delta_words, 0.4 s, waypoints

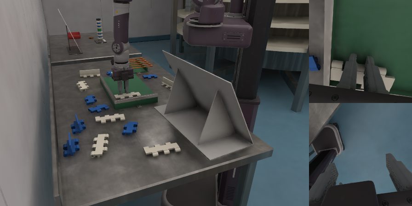R 215 144 1644, 0 100 0, 22 0 98, 94. L -148 472 1068, 0 100 0, 93 0 38, 18. Base. Camera 520, 0 44 90, 100 0 0

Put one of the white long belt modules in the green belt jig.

R right 0 tipaway 0 L near 1 close 18 B500500500
